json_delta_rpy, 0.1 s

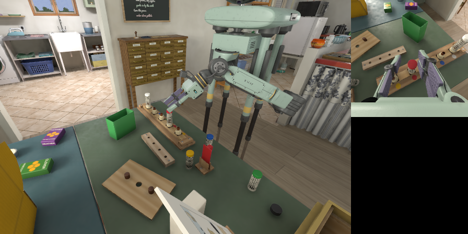R 640 -6 139, 61 -46 -65, -61 -80 -1, 42. Camera 1077 440 472, -61 -58 -53, -70 72 1

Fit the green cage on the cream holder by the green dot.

{"arm": {"position": {"x": 1.5, "y": 21.7, "z": 2.2}, "rotation": {"roll": -0.2, "pitch": 0.0, "yaw": 3.0}}}
